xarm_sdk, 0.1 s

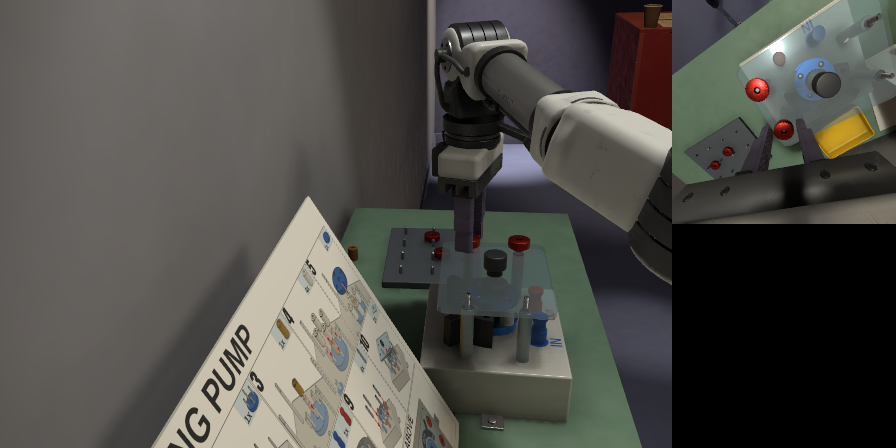R 638 -53 995, 0 0 -100, 29 96 0, 33. Base. Camera 645 715 1348, 19 -90 -40, -98 -18 -5
arm.set_servo_cartesian([637.8, -53.5, 994.7, 180.0, -0.1, 163.2])
arm.set_gripper_position(258)
base.move(0.0, 0.0, 0.0)

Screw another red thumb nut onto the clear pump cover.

arm.set_servo_cartesian([637.7, -53.4, 994.6, 180.0, -0.1, 180.2])
base.move(0.2, 0.1, 0.0)
